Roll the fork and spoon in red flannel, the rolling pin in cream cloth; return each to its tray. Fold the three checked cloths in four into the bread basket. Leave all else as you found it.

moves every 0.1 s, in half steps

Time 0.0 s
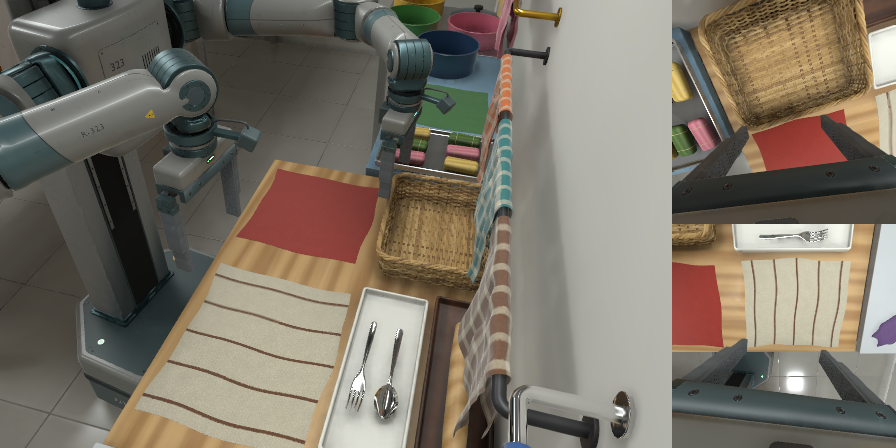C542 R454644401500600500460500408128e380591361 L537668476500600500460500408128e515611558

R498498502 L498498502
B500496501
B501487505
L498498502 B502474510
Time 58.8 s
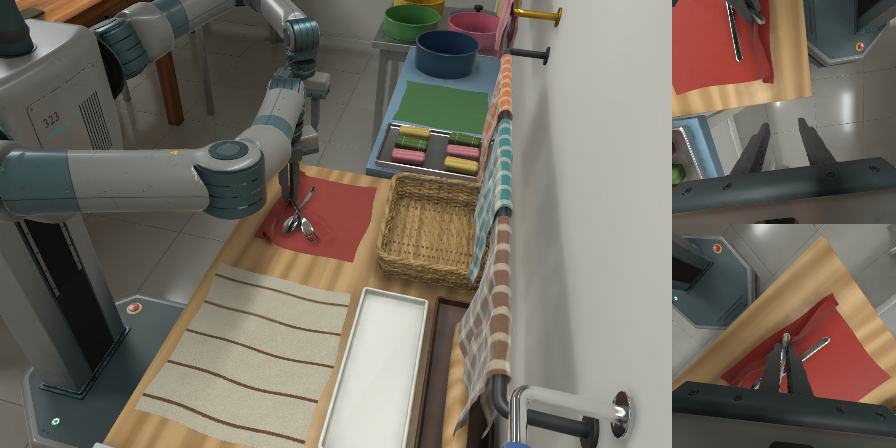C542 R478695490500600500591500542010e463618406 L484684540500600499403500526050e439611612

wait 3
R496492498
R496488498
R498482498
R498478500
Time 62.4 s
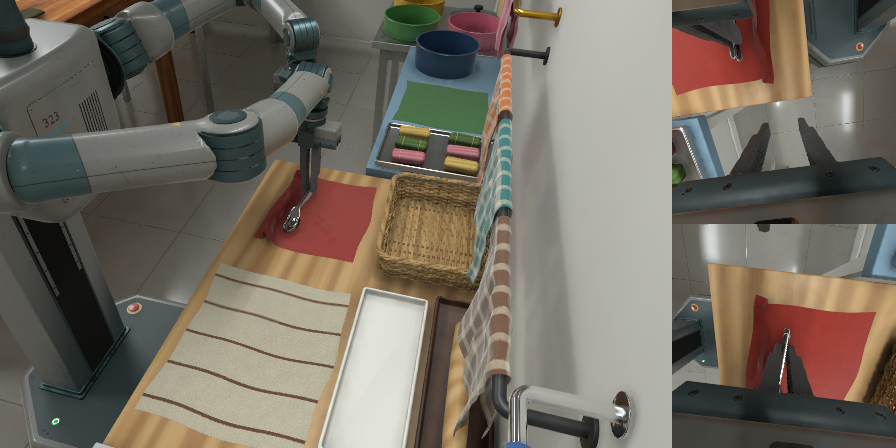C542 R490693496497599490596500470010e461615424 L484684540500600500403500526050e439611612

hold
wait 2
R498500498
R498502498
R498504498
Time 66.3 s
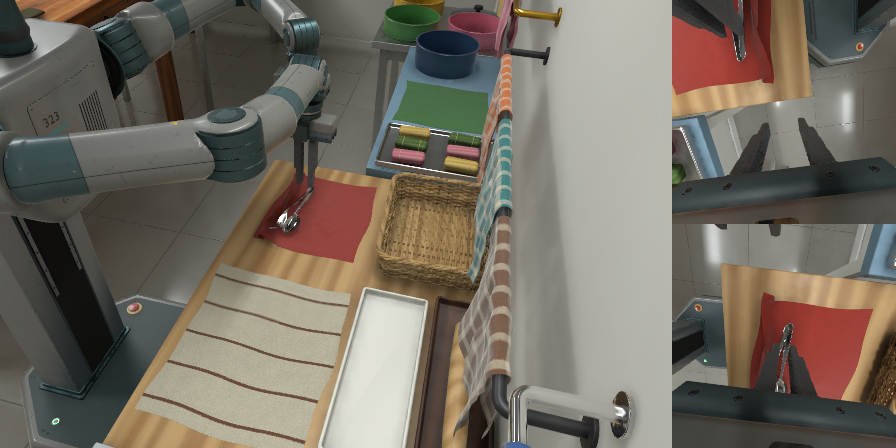C542 R486688495498600492596500471017e461612421 L484684540500600499403500526050e439611612

R439492464510496497495
R435494462512496497500
R437496462510494499497
R445498465508496501500
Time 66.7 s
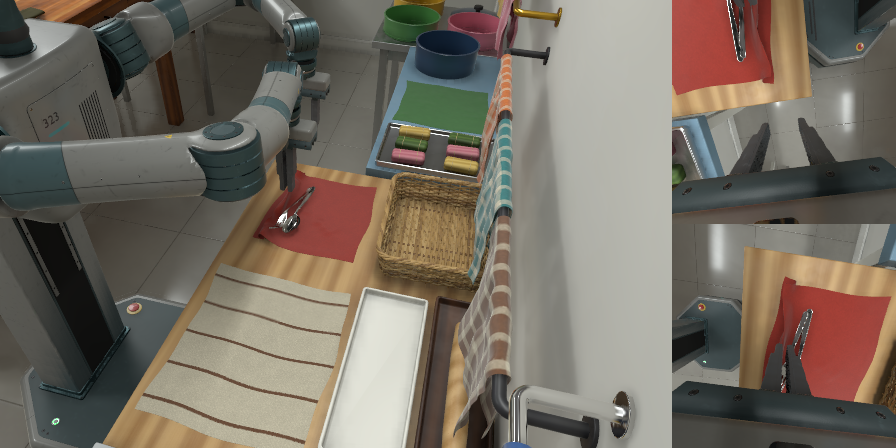C542 R476687489500600499597499474007e462611407 L484684540500600499403500526050e439611612

R454500472504498500493
R464508477
R470518479
R476526482
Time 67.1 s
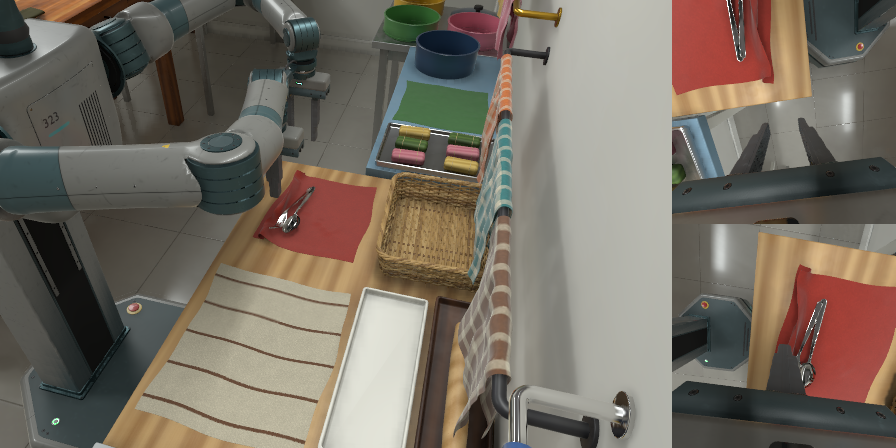C542 R470689485500600500597500474000e462611401 L484684540500600499403500526050e439611612

R483532486
R489532491
R494532495
R496526498
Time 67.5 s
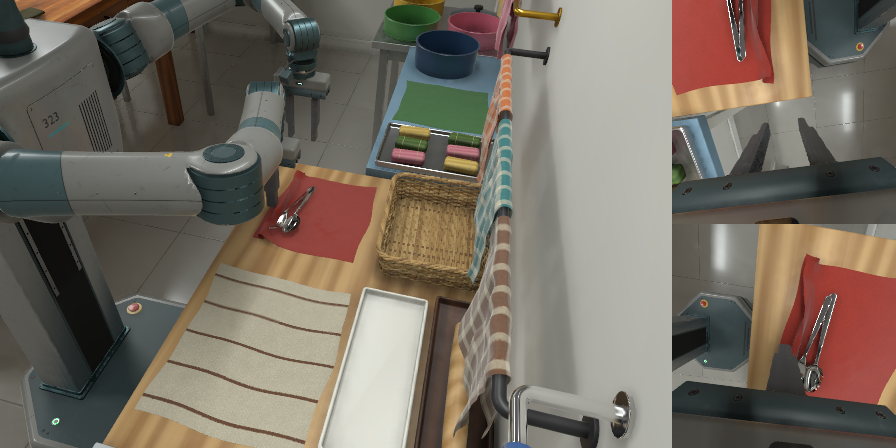C542 R469695483500600500597500474000e463615399 L484684540500600499403500526050e439611612

R498522498
hold
R498506498
hold
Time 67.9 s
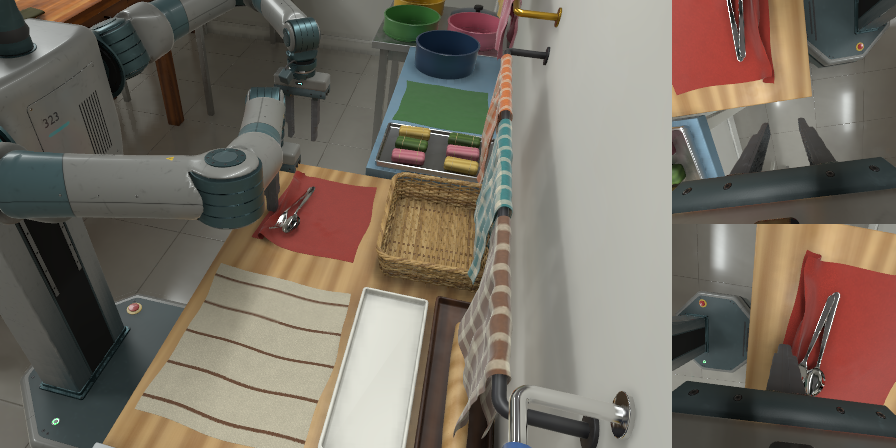C542 R469697483500600500597500474000e463617399 L484684540500600499403500526050e439611612

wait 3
R498500500
hold
R496502500
R496502500
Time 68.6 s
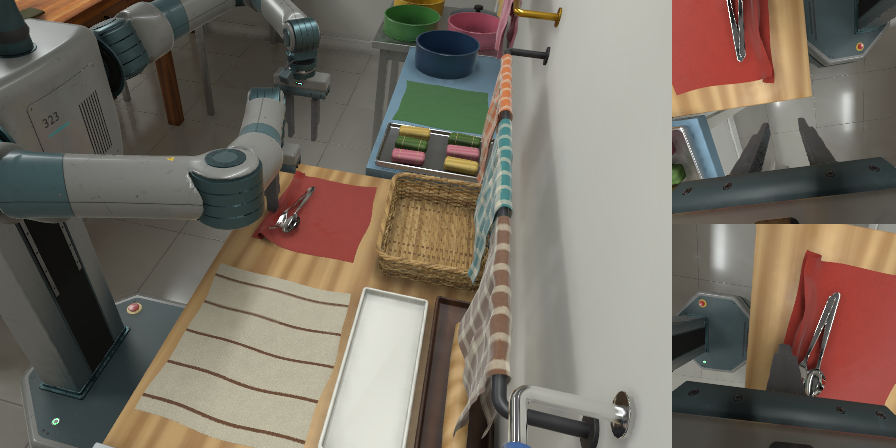C542 R469698483500600500597500474000e463617400 L484684540500600499403500526050e439611612

R496502500
R498502498
R498502498
R498504498
R496502500
R492502499
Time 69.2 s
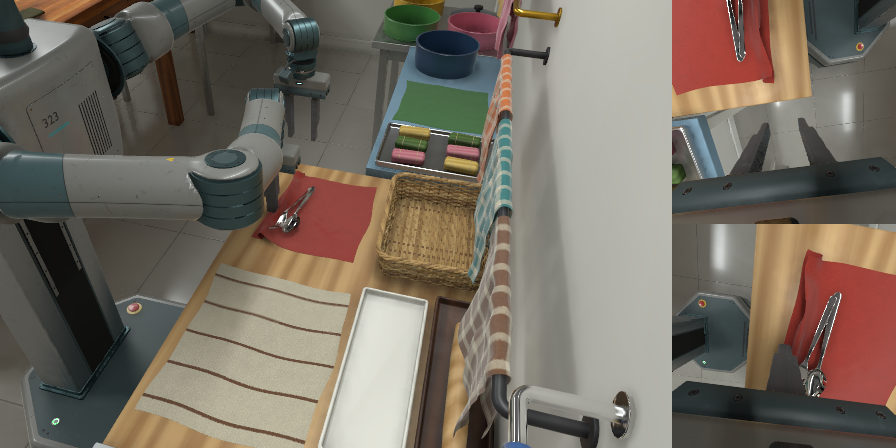C542 R469698483500600500597500474000e463618400 L484684540500600499403500526050e439611612

R488502501
R484502503
R480502504
R478502504
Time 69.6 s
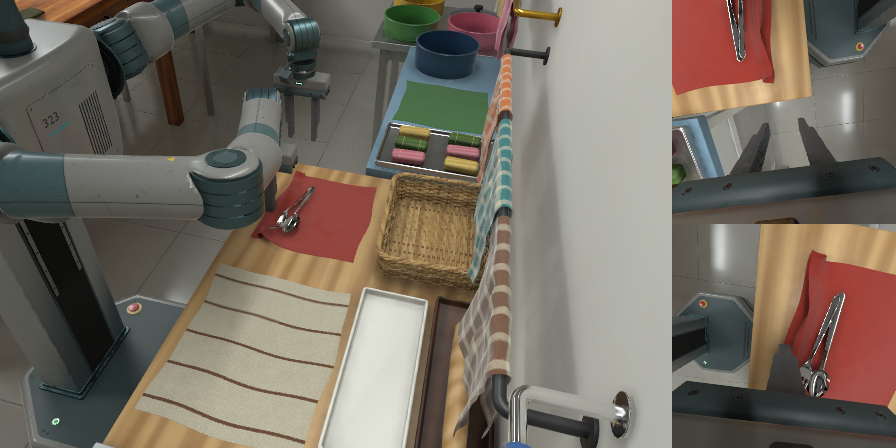C542 R467698484500600500597500474000e463618400 L484684540500600500403500526050e439611612

R476502504
R476502504
R476502504
R478502504
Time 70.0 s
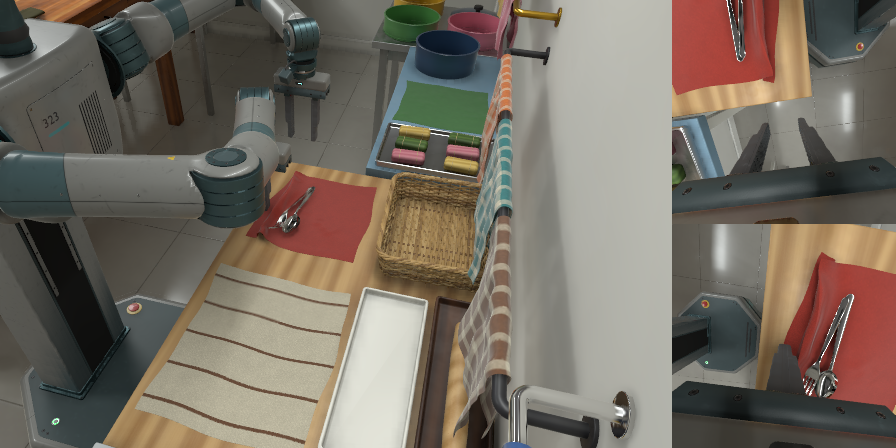C542 R463698485500600500597500474000e463618401 L484684540500600499403500526050e439611612

R477502506
R477502506
R478502504
R480502502
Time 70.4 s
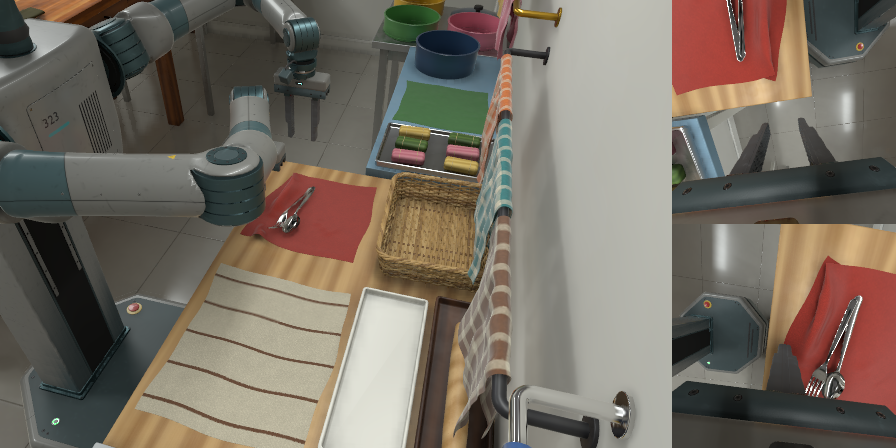C542 R460698486500600500597500474000e463618402 L484684540500600499403500526050e439611612

R484502503
R486502503
hold
hold
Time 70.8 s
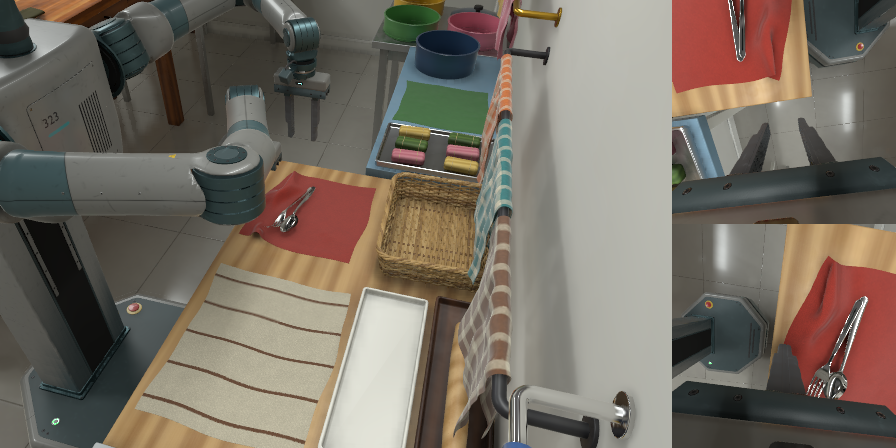C542 R458698486500600500597500474000e463618402 L484684540500600499403500526050e439611612

hold
hold
R496488498 L495498491
R496476496 L491498483
R497464490 L488498473500498500500
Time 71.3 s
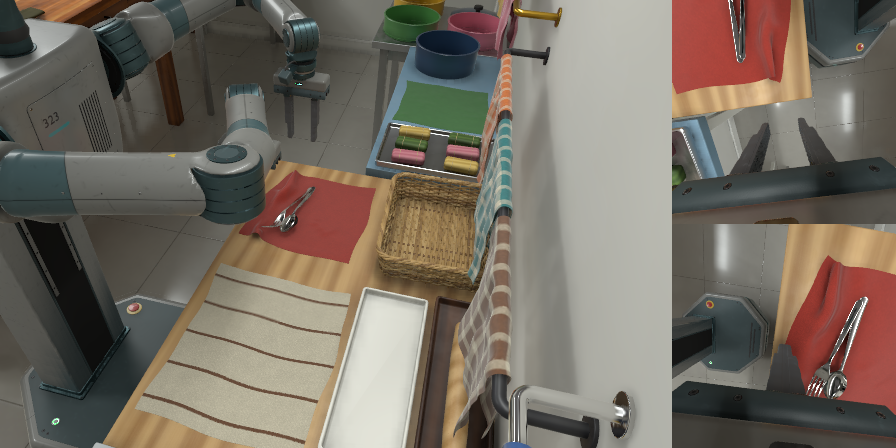C542 R458697486500600500597500474000e463617402 L484684539500600499403500526050e440611611

R497462484500498500514 L485498465
R499466470 L482500458
R500470454502500500525 L480504452e534484475
R502476438 L479508448
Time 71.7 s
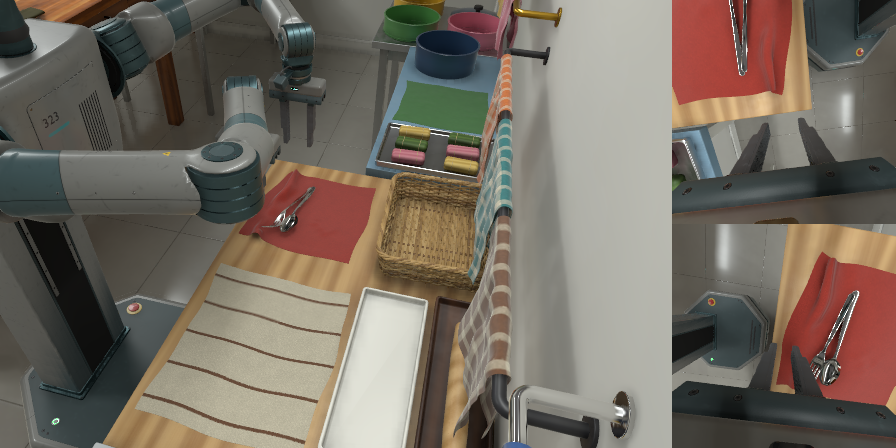C542 R458692483500600500597500475026e462614397 L482684534500600500403500525050e444609608

R500480430500500500510 L479508444
R499488428 L477510444
R498494430500500500507 L477510446
R498500434 L478512452
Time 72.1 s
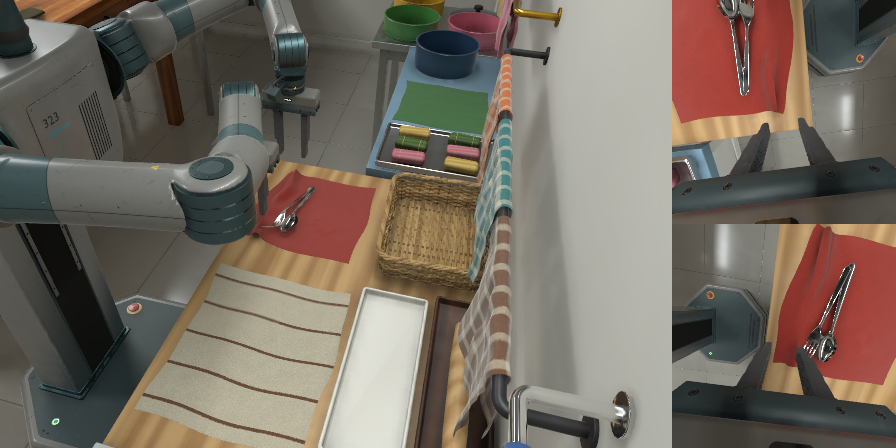C542 R458689470500600501597500475044e461612385 L478687523500600500403500525050e452607603

R497502442 L482510458
R497502462 L489506471
R498500480
hold
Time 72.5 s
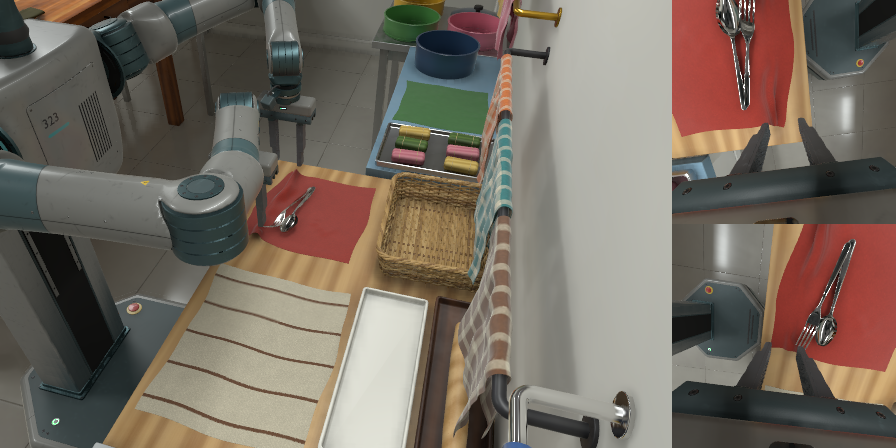C542 R459689462500600501597500475044e459613377 L476688518500600500403500525050e456607599

hold
hold
hold
L496500498500500498487
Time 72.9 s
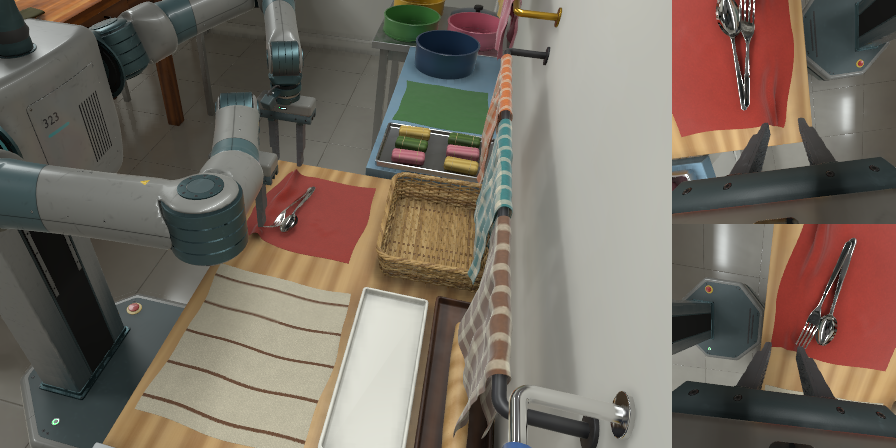C542 R458689462500600501597500475044e459613377 L476688518500600499403500525050e456607599

L496504498502500498470
L496510498
L496514498502502500488
L496516498
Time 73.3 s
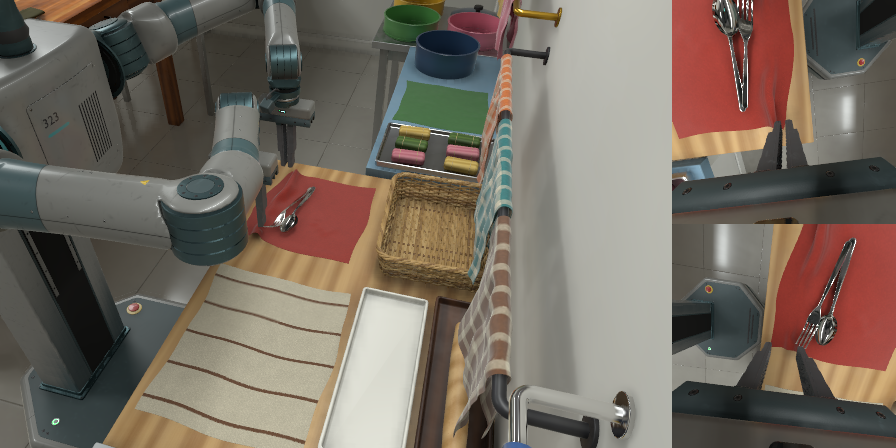C542 R459689462500600501597500475044e459612377 L476690517500600500403500525007e457607598

L494516497500502500493
L494516497
L496518498
L498520498
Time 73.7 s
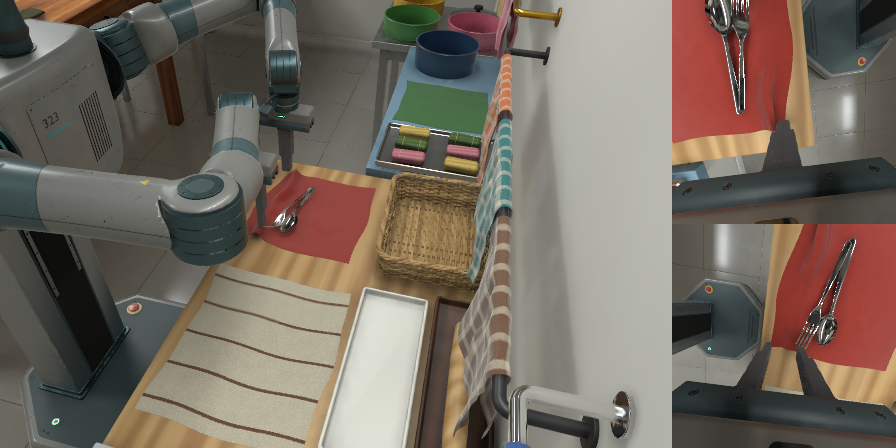C542 R458689462500600501597500475044e459612377 L475694517500600500403500526000e458609598

L498520498
L498518500
L498516500
hold
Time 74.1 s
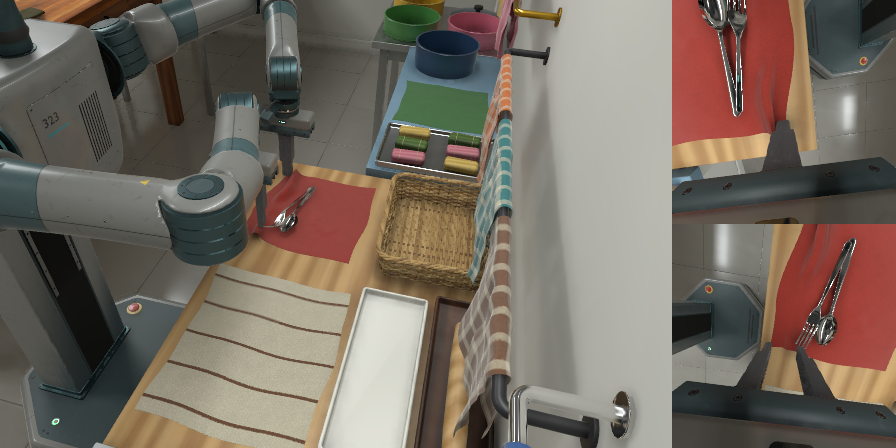C542 R459689462500600501597500475044e459612377 L475697517500600500403500526000e458610598

hold
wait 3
L496500498
L498502498
hold
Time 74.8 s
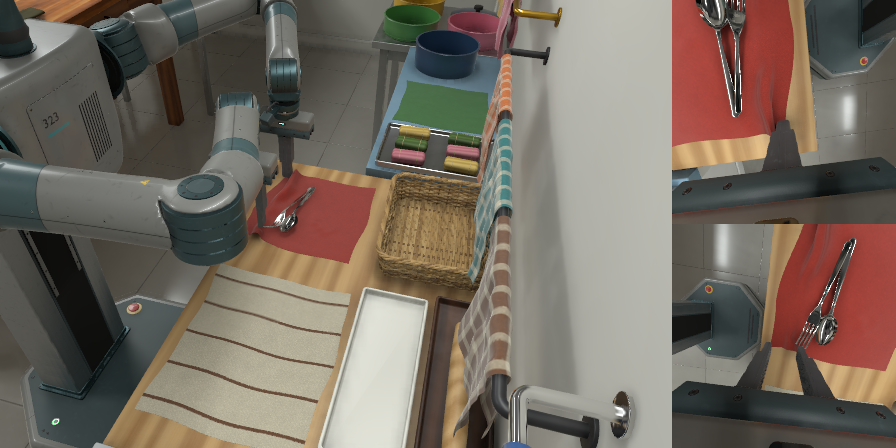C542 R459689462500600501597500475044e459612377 L475698517500600500403500526000e458611598

L498502500
L498502500
L496504500
L494504499
